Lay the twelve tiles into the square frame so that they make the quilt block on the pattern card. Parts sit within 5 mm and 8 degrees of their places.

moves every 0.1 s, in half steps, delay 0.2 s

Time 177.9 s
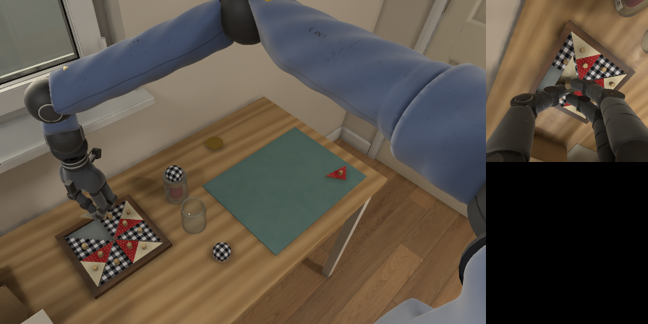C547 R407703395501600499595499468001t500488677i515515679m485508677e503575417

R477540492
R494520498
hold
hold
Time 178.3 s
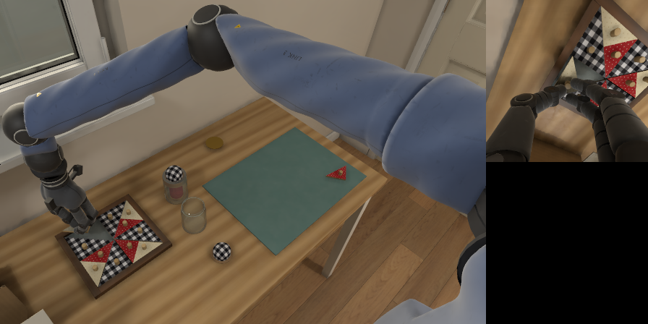C547 R395715392501600499595499467001t500488677i515515679m485508677e491583408

hold
R501498496
hold
hold
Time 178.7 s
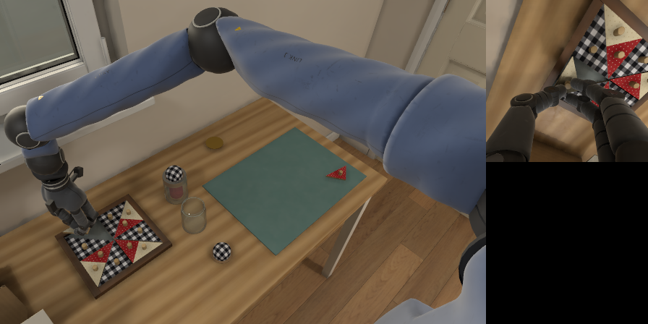C547 R394716392500600499595500467001t500488677i515515679m485508677e491584408

hold
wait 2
R503496499
hold
hold
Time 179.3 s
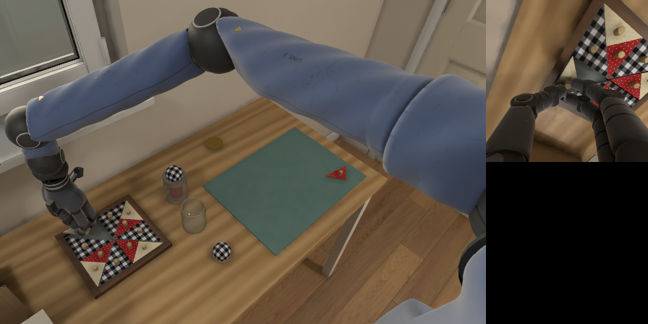C547 R394716392500600499595500467001t500488677i515515679m485508677e491584408

hold
R501504498500502500500
R501510498
R501512498502502501500
R501510498
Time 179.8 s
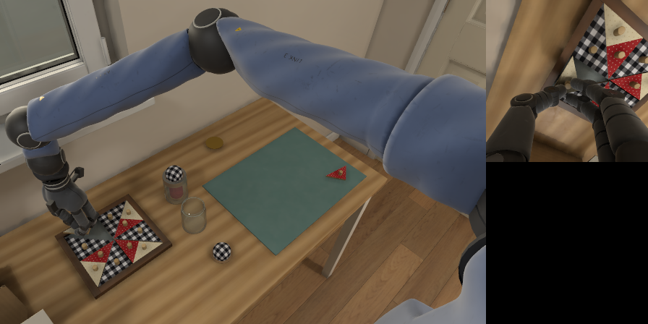C547 R395717392500600499594500467001t500488677i515515679m485508677e491584408

R501512498
R501512498
R499508497
R497504497e489504488
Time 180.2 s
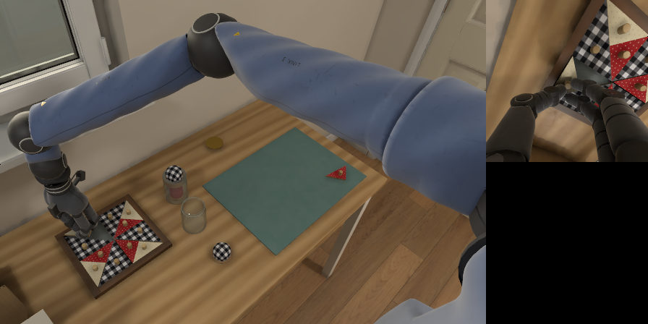C547 R394720392500600500594500466001t500488677i515515679m485508677e491586407

R497504497
R499504496
hold
hold
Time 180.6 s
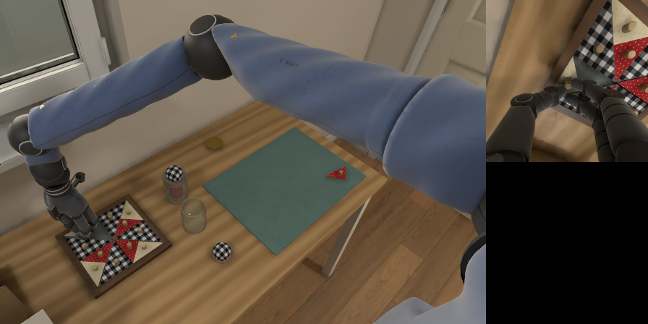C547 R394722392500600500594500466001t500488677i515515679m485508677e490586406

hold
Rt500502499i500497499
Rt500499500i500499500
Rt500498500i500502500m500502500
Rt500497500i500503500m500503500
Rt500496500i500505500m500505500
Rt500494500i500505500m500506500
Rt500494500i500505500m500505501
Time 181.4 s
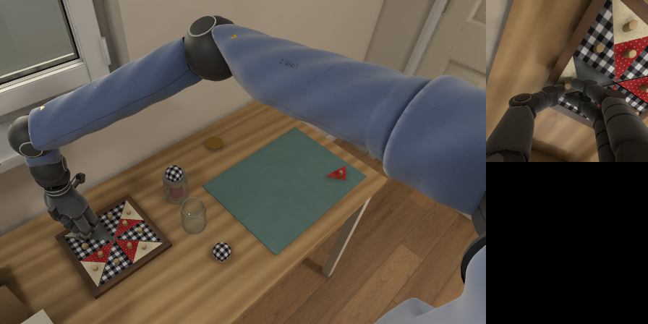C547 R394722392500600500594500466005t500486677i515516678m485510677e490587406

Rt500495500m500504501
Rt500496500
Rt500499501i500499501m500502501
Rt500502500i500499500m500499500
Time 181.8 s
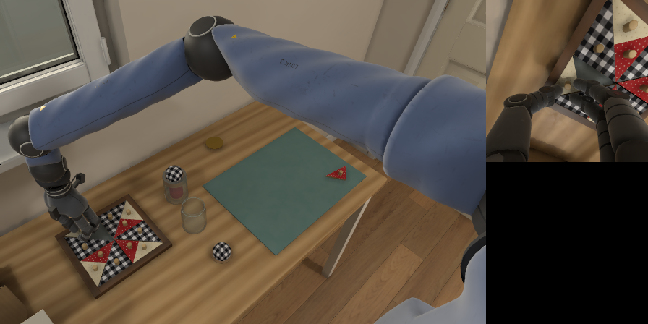C547 R394722392500600500594500466016t500480676i515521678m485516677e490587406

Rt500504499i500497499m500498499
Rt500504499
R503486499t500503499
R504466499t500498501i500499501m500502501
R520444505t500495501i500502501m500505501
R545428511t500496501
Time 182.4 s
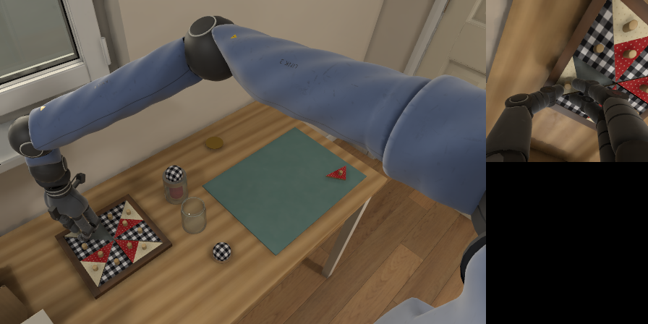C547 R394722392500600500594500466010t500483676i515518677m485515677e490586406

R566420523
R580422525
R584424527
R586426527e574456551
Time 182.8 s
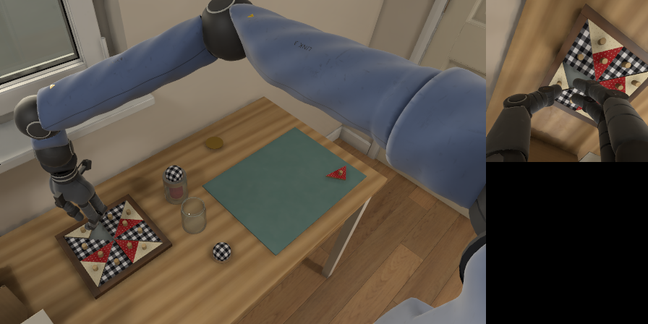C547 R402709394499600501594501466017t500479677i515520678m485519678e500578415

R587428530e577456547
R590434529e584464544
R591438529
R599448532499498497500
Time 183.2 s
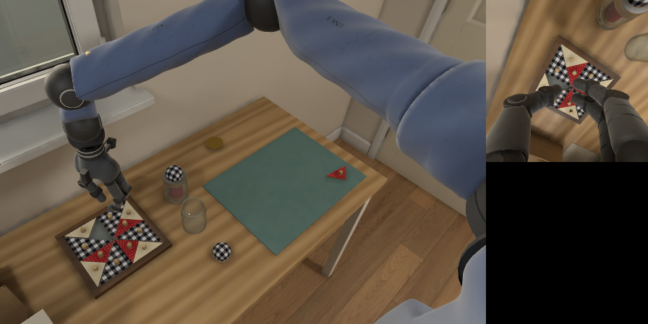C547 R420694400499600501594501466018t500479677i515520678m485520678e518569426

R603456533
R603464533
R607474532
R609482535e604488523
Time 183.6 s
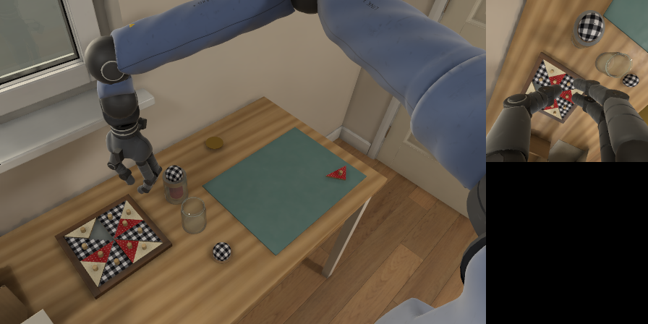C547 R440683406499600500594501467018t500479677i515520678m485520678e539562434

R609488535
R609494535
R611500534
R607504532
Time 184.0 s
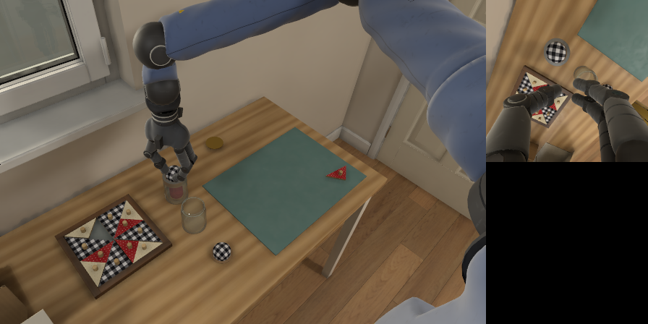C547 R462680413499600500594501467018t500479677i515520678m485520678e562560439

R607508532499498497500
R607512534
R607514534e609508491
R605518534e605506489
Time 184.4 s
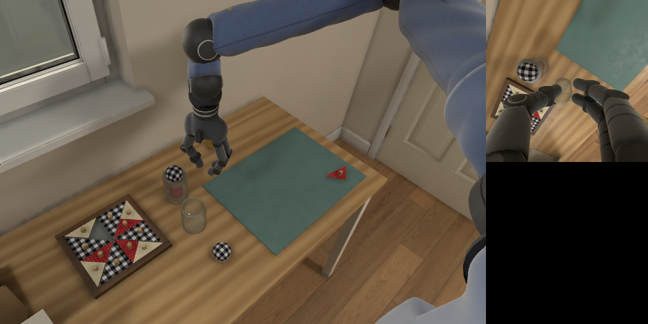C547 R486681420499600499595500467018t500479677i515520678m485520678e586562440

R605522532
R603526531
R605528534
R605530534
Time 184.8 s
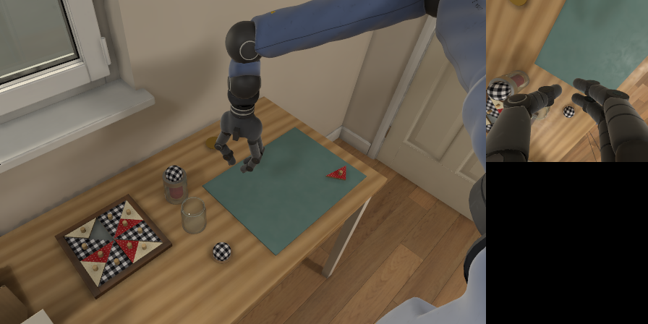C547 R508685427500600499595500468018t500479677i515520678m485520678e609564437

R605530532502498501500
R603530531
R603530533
R601530532
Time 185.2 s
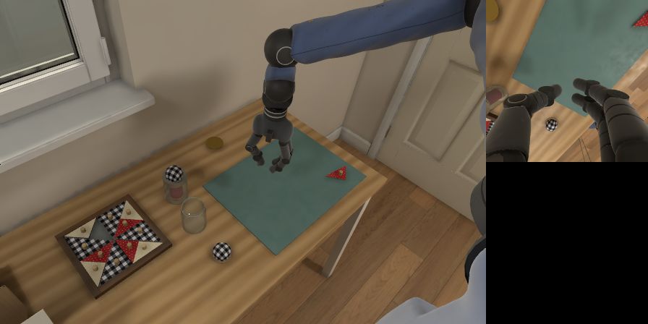C547 R530692434500600499595500468018t500479677i515520678m485520678e630566431

R603530533
R603532533
R603532531
R603530531
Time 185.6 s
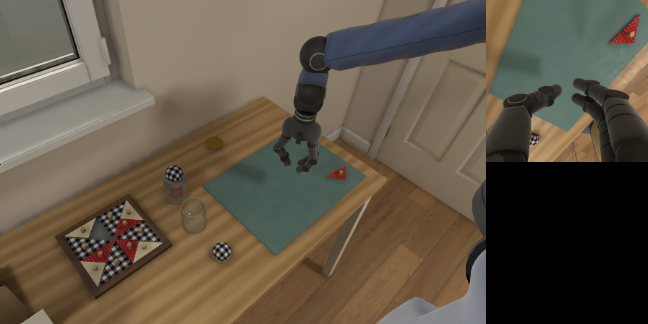C547 R552699441500600500595500469018t500479677i515520678m485520678e647567422

R605530532e561508457
R603530533e556512460
R599530532500500500500e548506466
R597530531e537494472
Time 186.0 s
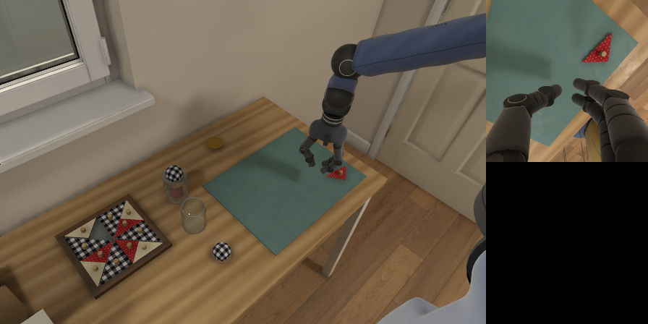C547 R574707448500600499595500469018t500479677i515520678m485520678e661567414

R581532523e526498479
R549530512
R521524505
hold
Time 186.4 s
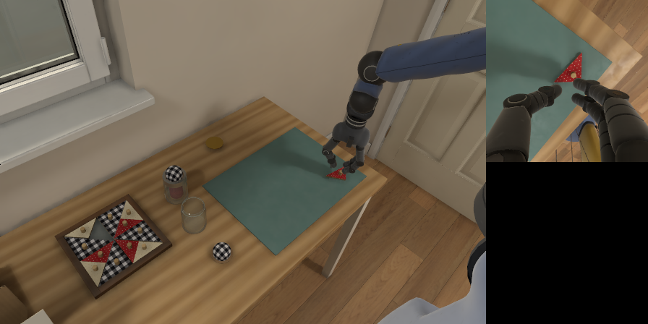C547 R593714454500600499595500469018t500479677i515520678m485520678e670567407

R501500498
hold
hold
hold
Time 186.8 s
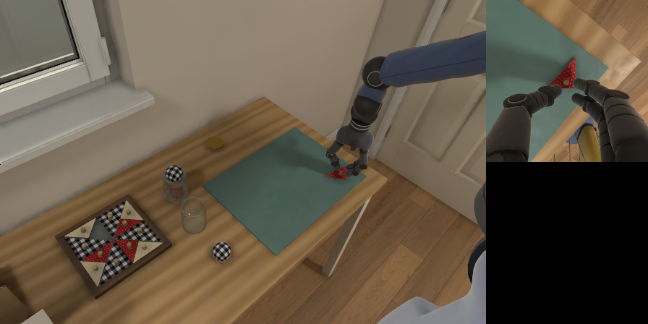C547 R596718455500600499595500469018t500479677i515520678m485520678e670567407

hold
R499496497
hold
R499496497
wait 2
R499510497
R496524499t500504500i500495500m500496500
R496528499t500505500m500495500
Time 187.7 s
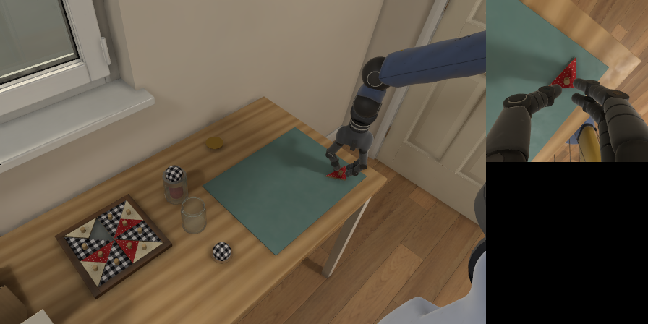C547 R596718455500600499595500469018t500479677i515520678m485520678e669567407

R501522498t500505500i500494500
R503512497t500505500i500494500m500495500
Rt500505500i500494500m500495500
R501500496t500499500i500499500m500495500
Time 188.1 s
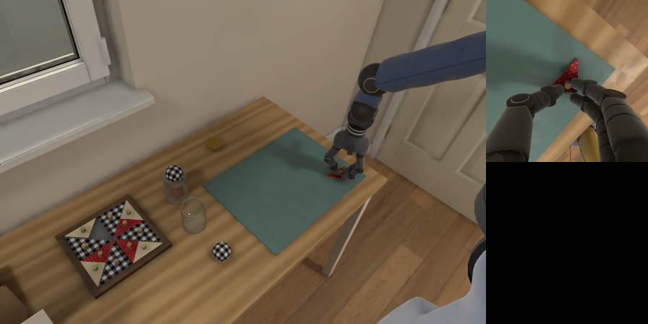C547 R595723455500600499595500469009t500484677i515515678m485516678e666567410

Rt500500499m500495500
Rm500495500
Rt500505499i500496499m500499499
Rt500506499i500495499m500500499
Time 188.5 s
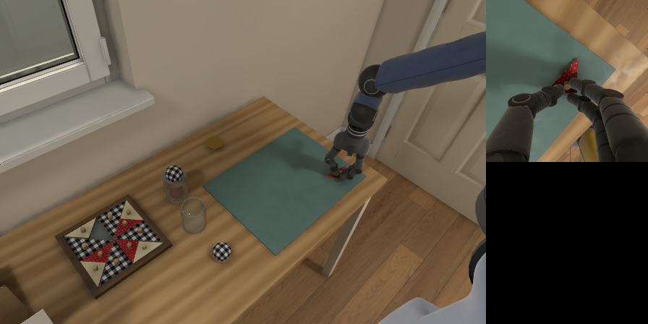C547 R595723455500600499595500469004t500485677i515513679m485510678e666567410

hold
hold
R501482498e506504496
R495462496e514502490
R469446485500502500500e506502496
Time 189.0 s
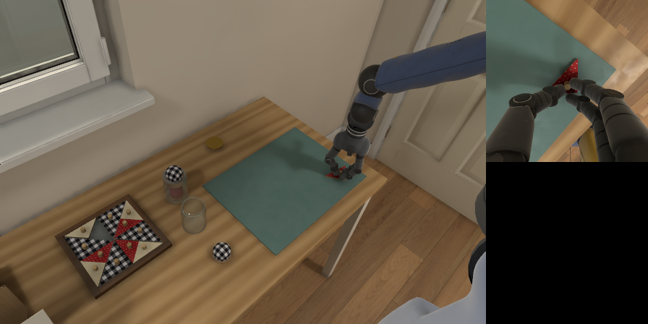C547 R595723455500600500595500469002t500486677i515514679m485508677e665567410

R439440475500506500500e489502509
R412446468500512500500e469504523
R400458464501516498500e452502536
R395462462501518498500e441504541
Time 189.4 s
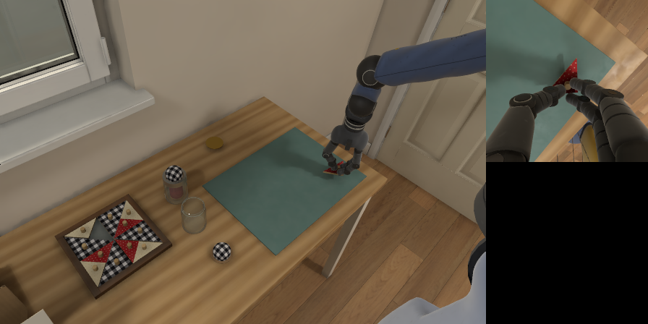C547 R589714453500600500594500467002t500487677i515514679m485509677e668567409

R393462459498518499500
R397460461498518499500
R399460461500520500500
R395460460500522500500
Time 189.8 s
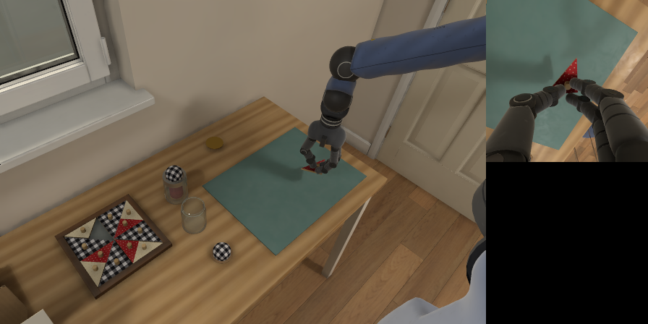C547 R567706446500600500590500455002t500487677i515514679m485509677e657568416

R397462461500522500500
R395462462500522500500
R397462463500524500500
R397460461497524501500
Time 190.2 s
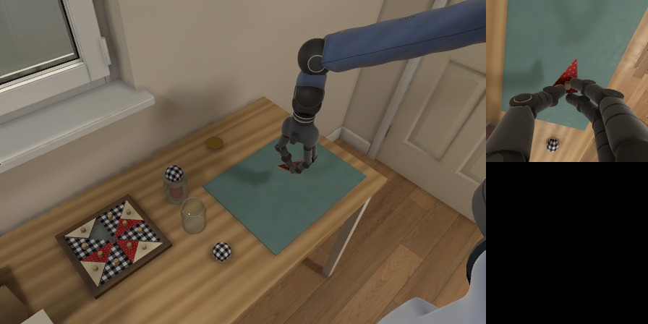C547 R545698439500600500582500442002t500487677i515514679m485509677e642567425

R400460459497524501500e409488532
R397460461500526500500e403484530
R397462461500526500500t500503499i500493498e397484528
R395466460500526500500e396488519
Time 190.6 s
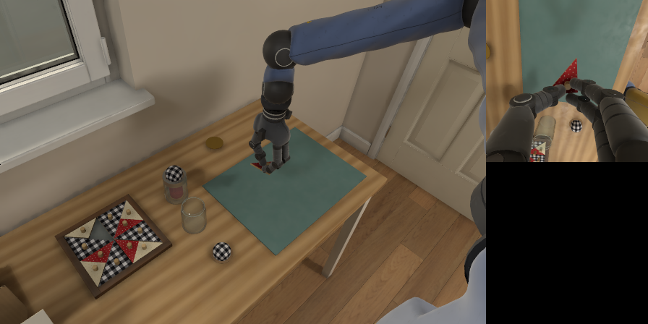C547 R523691432500600499570500429002t500487677i515514679m485509677e623566433

R393468459500526500500e390484518
R393472459500526500500e391486516
R395476460500526500500
R393480459500526500500
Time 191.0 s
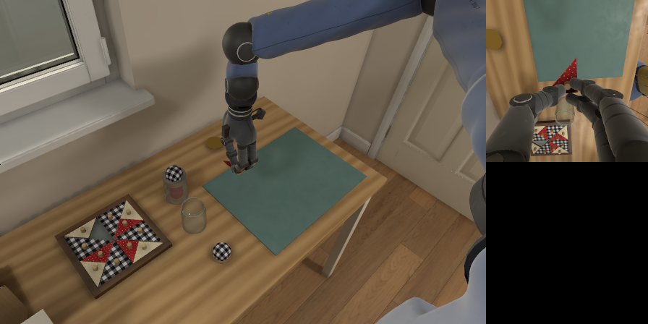C547 R501684425500600500555500417002t500486677i515513679m485509677e601562438

R394486457500524500500
R392488459499524502500
R392492459499526502500
R392498459502526501500
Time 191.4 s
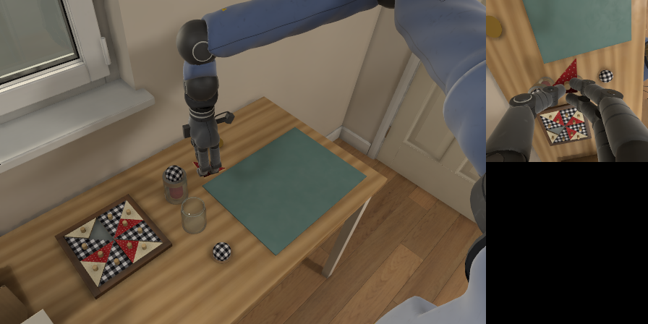C547 R478680417501600500539499408002t500486677i515513679m485509677e577561440

R393504459502524501500
R394514457502522501500e388504476
R396522458499522502500e391508473
R397532461499522502500
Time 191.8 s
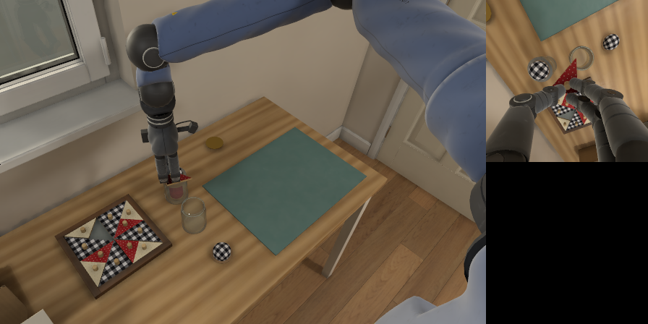C547 R455681410501600500521500402002t500486677i515513679m485509677e553562438

R403540463501522503500
R409556465502522501500
R412560466501520503500
R416568467501518503500
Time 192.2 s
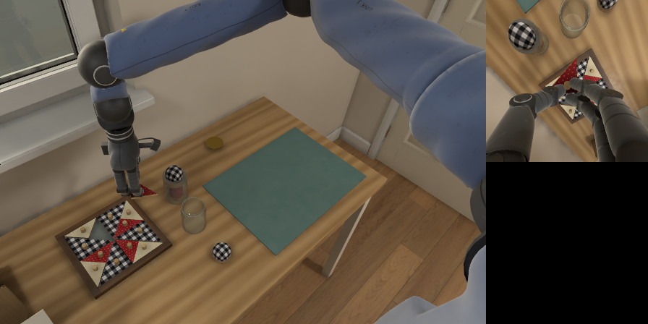C547 R433688403501600499505499400002t500486677i515513679m485509677e530565431

R420572468501516503500e416550450
R424574470501516503500
R431568474501514503500
R456558481501508503500
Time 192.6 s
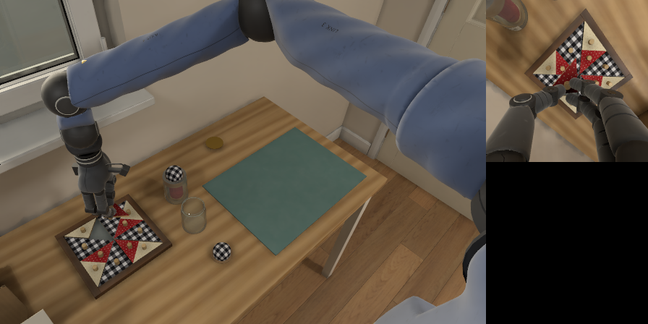C547 R415702397501600499491499400002t500486677i515513679m485509677e510575422

R478542490
R494524498
hold
hold
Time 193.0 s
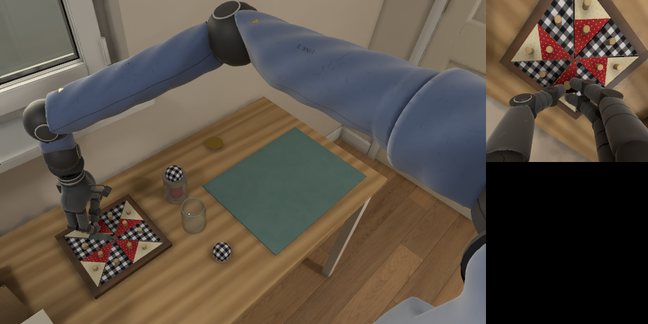C547 R404715393501600499485499401002t500486677i515513679m485509677e500584414

R503496497502500501500
R501498496
hold
hold
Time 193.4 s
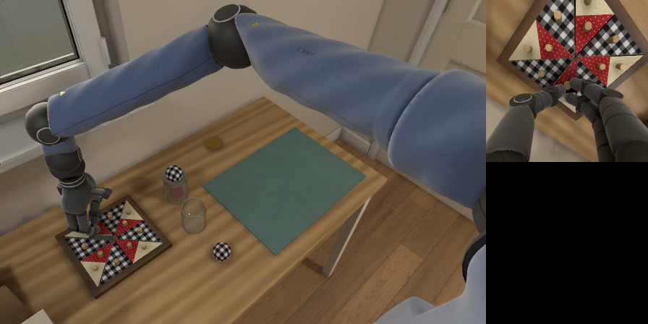C547 R404716393500600499485499401002t500486677i515513679m485509677e500584414

hold
R503496499
R504496499
hold
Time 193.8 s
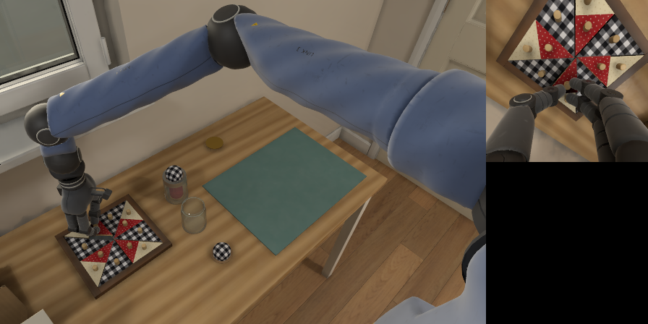C547 R404716393500600500485500401002t500486677i515513679m485509677e500584414

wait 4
R501496496
hold
hold
hold
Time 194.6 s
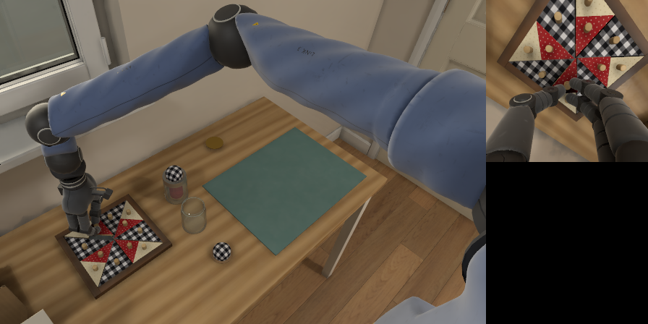C547 R404716393500600500485500401002t500486677i515513679m485509677e500584414

R499504497500506500500
R496512499500510500500
R497514497500508500500
R499512497
R501510498
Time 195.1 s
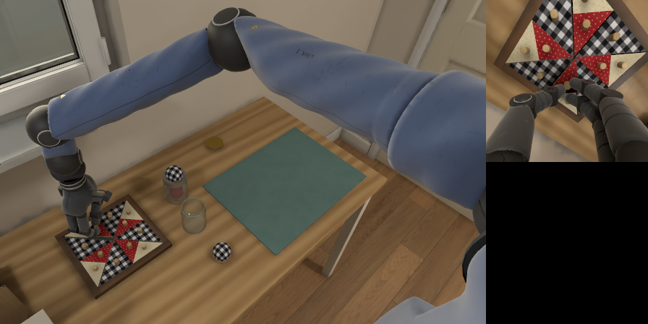C547 R404718393500600500481500402002t500486677i515513679m485509677e500586413

R503510499
R501506498
R501504498
R501504496
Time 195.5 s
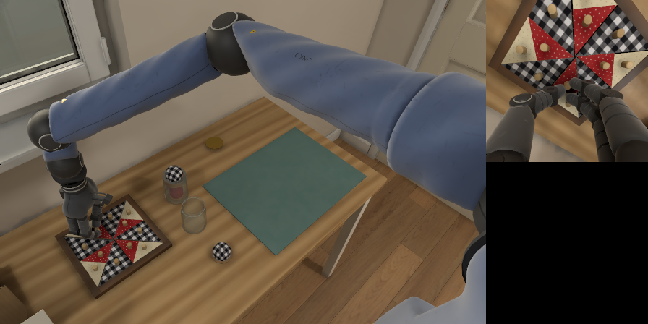C547 R404721393500600500480500402002t500486677i515513679m485509677e499588413

R503504497
hold
R501498498
hold
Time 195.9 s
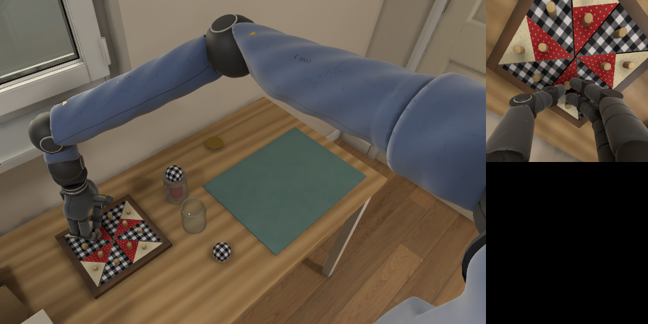C547 R404722393500600500480500402002t500486677i515513679m485509677e499589412

hold
Rt500502499i500497499
Rt500499500i500499500
Rt500498500i500502500m500502500
Rt500497500i500503500m500503500
Rt500496500i500505500m500505500
Rt500495500i500505500m500506501
Rm500505501
Rt500497500i500503500m500504501
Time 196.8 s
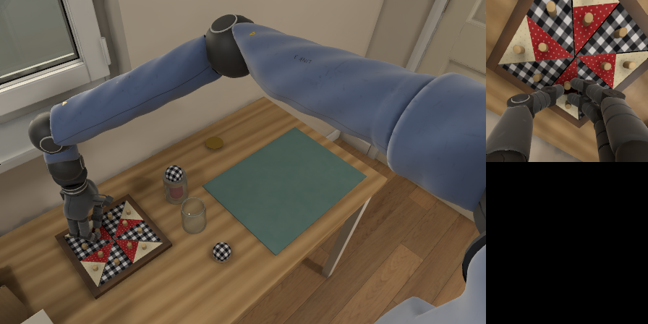C547 R403722393500600500480500402009t500483677i515516679m485512677e499589412

Ri500502499
Ri500501499
R501498498t500499500i500499500m500501500
hold
Ri500498500
R501488498
R501472498t500500501
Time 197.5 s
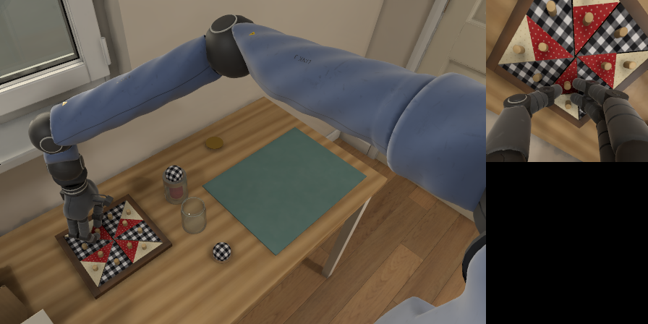C547 R403722393500600500480500402016t500480676i515519678m485517678e499589412

R503446497t500492500i500509500m500509500
R506424496t500484500i500517500m500518500
R511406493i500516500e511452517
R520402486e514448520
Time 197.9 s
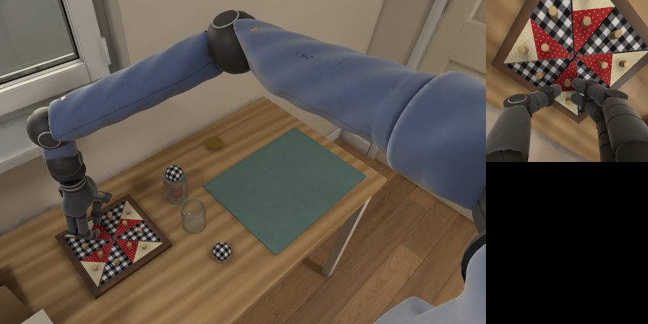C547 R404717393500600500480500402019t500477677i515519678m485519678e500586414

R531406483e522450522
R539418479e525454521
R534428480e518442515
R527448482e502442507
